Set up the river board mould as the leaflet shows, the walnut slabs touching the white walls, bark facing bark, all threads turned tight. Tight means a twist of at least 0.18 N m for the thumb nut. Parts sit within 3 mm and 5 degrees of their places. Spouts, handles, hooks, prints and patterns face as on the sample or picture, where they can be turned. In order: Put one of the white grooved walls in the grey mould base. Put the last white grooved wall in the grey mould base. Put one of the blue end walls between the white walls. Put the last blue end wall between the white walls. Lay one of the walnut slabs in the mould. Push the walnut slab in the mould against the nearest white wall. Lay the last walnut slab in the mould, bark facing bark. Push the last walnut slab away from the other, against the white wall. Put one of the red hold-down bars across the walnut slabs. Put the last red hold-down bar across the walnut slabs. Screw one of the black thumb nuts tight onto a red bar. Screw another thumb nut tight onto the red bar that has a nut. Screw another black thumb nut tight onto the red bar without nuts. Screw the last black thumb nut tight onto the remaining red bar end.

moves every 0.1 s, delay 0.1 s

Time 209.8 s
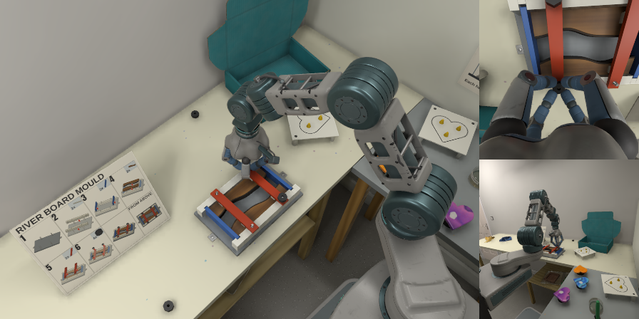C556 R507746409500600500401500516018t500481656i518500656m500518656r481500656e556639376

R500498499500555500500
R501498499500555500500
R500498499500553500500
R500498499500548501500
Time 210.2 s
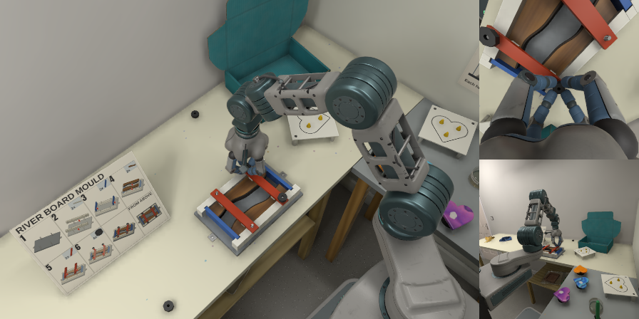C556 R507746409500600501443500583018t500481656i518500656m500518656r482500656e555638376

R500498499500541501500
R500498499499531500500
R500498499499523500500t500515492i474499484r525499485
R500498499500519500500i474499484r525499485
